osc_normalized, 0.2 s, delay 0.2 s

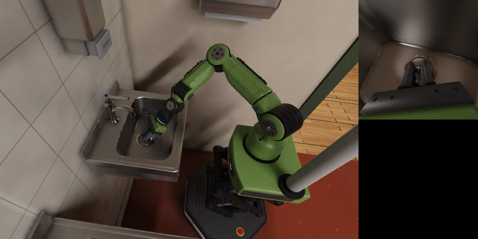R 519 -47 777, 57 29 -77, 45 -89 0, 19. Camera 345 442 1538, 2 -63 -78, -99 -12 6

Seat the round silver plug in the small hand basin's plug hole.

[0.000, 0.000, 0.000, 0.000, 0.000, 0.000, 0.15]
